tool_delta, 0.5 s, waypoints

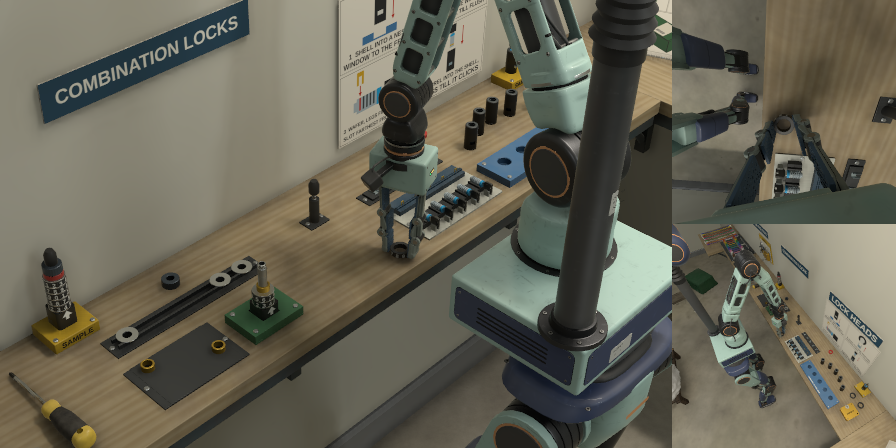R 106 1126 1447, 1 100 0, -91 1 42, 32. Base. Camera 1154, 0 60 80, 100 0 0

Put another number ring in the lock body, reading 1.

R517509413500501521497
